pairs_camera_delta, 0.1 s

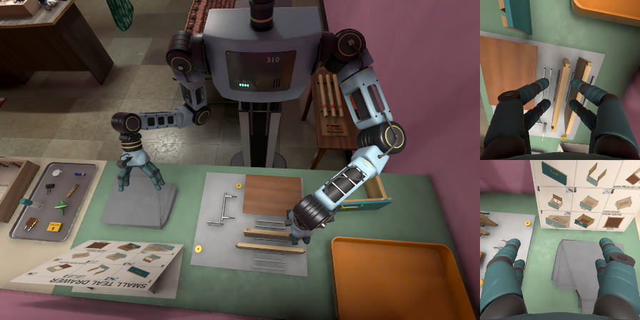R -347 88 758, 5 93 37, -100 3 5, 112, tips 19 -66 131, 19 66 131, -19 66 131, -19 -66 131. L 189 232 727, 6 46 88, 7 88 -47, 30, tips 19 23 131, 19 -23 131, -19 -23 131, -19 23 131. Base. Camera 947, -6 -47 -88

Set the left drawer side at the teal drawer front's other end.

R: position x=+0 y=+0 z=+0 rotation rx=+0.0 ry=+0.1 rz=-0.1 thumb thumb_x=+0 thumb_y=+0 thumb_z=+0 index index_x=+0 index_y=+0 index_z=+0 middle middle_x=+0 middle_y=+0 middle_z=+0 ring ring_x=+0 ring_y=+0 ring_z=+0 | L: position x=-11 y=+17 z=+21 rotation rx=+0.6 ry=+4.1 rz=+8.0 thumb thumb_x=+0 thumb_y=+0 thumb_z=+0 index index_x=+0 index_y=-1 index_z=+0 middle middle_x=+0 middle_y=+0 middle_z=+0 ring ring_x=+0 ring_y=+0 ring_z=+0 | base forward=+0 left=+0 turn_left=+0.0
